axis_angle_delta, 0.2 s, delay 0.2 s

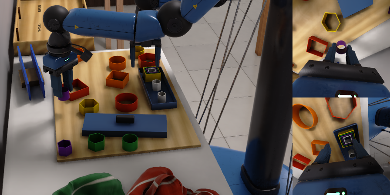R 334 -76 803, 0 0 -100, -99 13 0, 70. L 611 76 814, 0 0 -100, 71 70 0, 34. Base. Camera 611 1307 1550, -17 -83 -53, -98 19 2

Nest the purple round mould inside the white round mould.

right position: 5.0 0.5 0.0; rotation: 0.00 0.02 -1.00 9.7
left position: -8.1 3.5 0.3; rotation: 0.17 0.97 0.15 0.2; gripper: 3.1
base: 0.0 0.0 0.0
